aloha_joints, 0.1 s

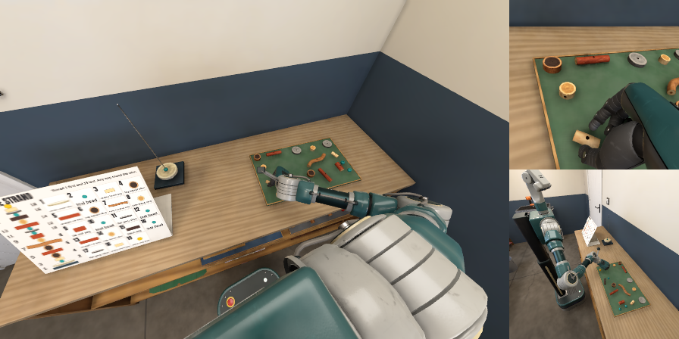R joints -7 57 -30 120 0 -67 114, 433 -284 37, 30 23 -93, 61 -79 0, 11, tips 15 28 125, 15 65 126, 7 44 74, -10 40 66, -22 39 59. Torso joints 728. Base. Head -28 55. Camera 116 -38 688, 51 -26 -82, -46 -89 0
[-0.116, 1.002, -0.516, 2.086, 0.008, -1.166, 1.984, 0.11, 0.015, 0.028, 0.125, 0.015, 0.065, 0.126, 0.007, 0.044, 0.074, -0.010, 0.040, 0.066, -0.022, 0.039, 0.059, 0.728, 0.000, 0.000, 0.000, -0.481, 0.955]

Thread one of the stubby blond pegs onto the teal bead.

[-0.115, 0.990, -0.521, 2.068, -0.002, -1.154, 1.982, 0.12, 0.015, 0.028, 0.125, 0.015, 0.065, 0.126, 0.006, 0.044, 0.074, -0.010, 0.040, 0.065, -0.022, 0.039, 0.059, 0.728, 0.000, 0.000, 0.000, -0.480, 0.955]
